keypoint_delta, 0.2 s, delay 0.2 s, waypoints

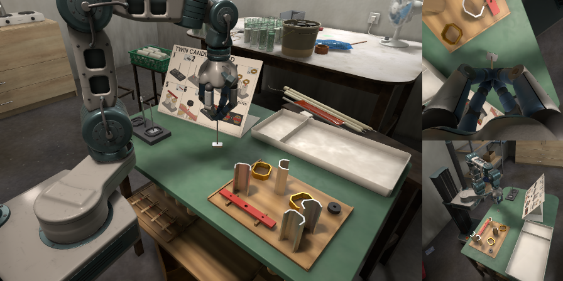R 19 381 711, 0 100 -1, -87 0 50, 0, tips 0 -9 157, 8 0 157, 0 9 157, -9 0 157. Base. Camera 602, 0 55 83, 100 0 0

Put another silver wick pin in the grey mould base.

R408510568500500503496499494t500511494i482500488m500481488r518500489 B500500500
